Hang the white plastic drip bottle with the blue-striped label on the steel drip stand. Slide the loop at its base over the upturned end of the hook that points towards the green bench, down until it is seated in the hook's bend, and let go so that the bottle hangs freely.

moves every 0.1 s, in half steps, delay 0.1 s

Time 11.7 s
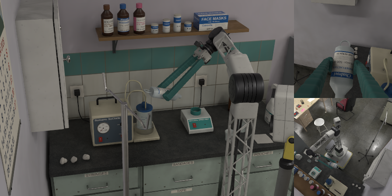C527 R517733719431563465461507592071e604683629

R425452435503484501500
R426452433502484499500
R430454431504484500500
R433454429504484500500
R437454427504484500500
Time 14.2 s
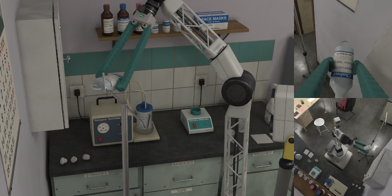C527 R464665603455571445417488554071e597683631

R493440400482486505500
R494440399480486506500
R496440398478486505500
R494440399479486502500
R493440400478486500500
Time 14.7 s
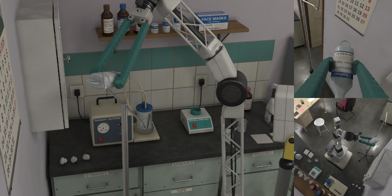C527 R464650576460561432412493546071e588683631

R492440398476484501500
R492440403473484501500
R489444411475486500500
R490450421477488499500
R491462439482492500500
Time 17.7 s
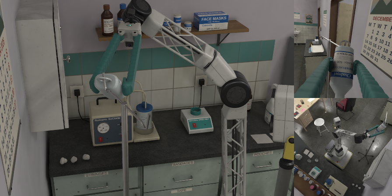C527 R472638531484529406401501517071e594683628

R500524487487496500500
R500522487484494499500
R498526483482492500500
R499526480478490500500
R500524478473490501500
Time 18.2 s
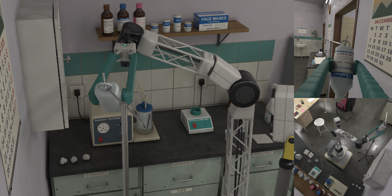C527 R472645526491510401401503510071e601683628

R499522480473490501500
R500520478476490501500
R500516478476488501500
R499512476475488500500
R497512477473488501500
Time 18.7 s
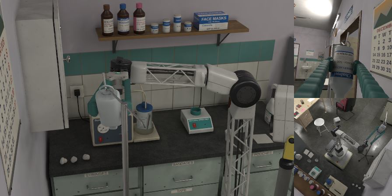C527 R472650520500482402400504499071e600683628

R499510476474488502500
R499508476474488502500
R499510476473488501500
R497514477476490501500
R500512482480492501500
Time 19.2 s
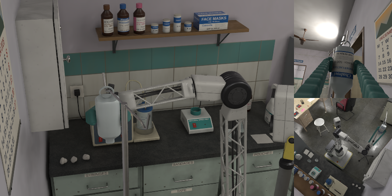C527 R471654513509457410401501489071e588683626

R501508488488492502500
R501504493496496500500
hold
hold
hold
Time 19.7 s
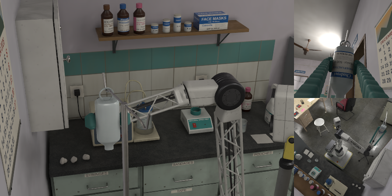C527 R471655512512450414401501486071e583684625

R499502498503500501519
hold
hold
hold
R500500500503500501500
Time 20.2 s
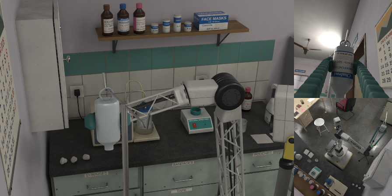C527 R471655512512451414401500486080e583684624

hold
R500500500
hold
R501502502
R499508514
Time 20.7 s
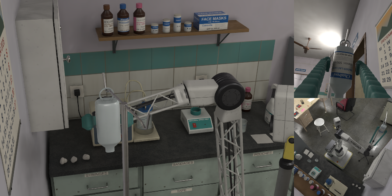C527 R471655512512452413401500486090e583684625

R495516530
R494520539
R496522540
R496522540
R494524544
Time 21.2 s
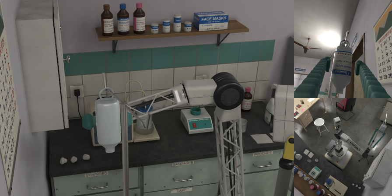C527 R470660522512452413401500486090e583684626

R491530552
R491534561
R494528553
R495520539
R497512520
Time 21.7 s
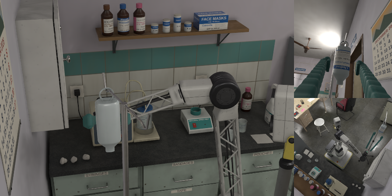C527 R468668535511452413401500487090e580684628

R499504507
hold
hold
hold
hold
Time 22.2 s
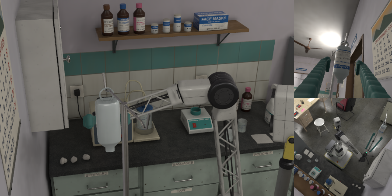C527 R468668536512452413401500486090e579684628

hold
hold
hold
hold
hold
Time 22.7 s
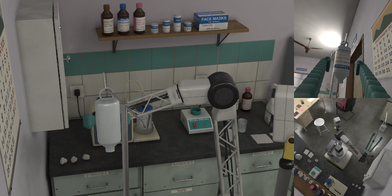C527 R468668536512452413401500486090e579684628

hold
hold
hold
hold
hold
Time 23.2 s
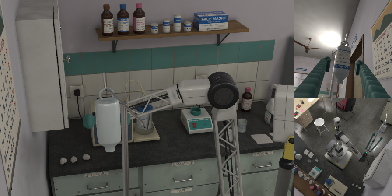C527 R468668536512452413401500486090e579684628

done
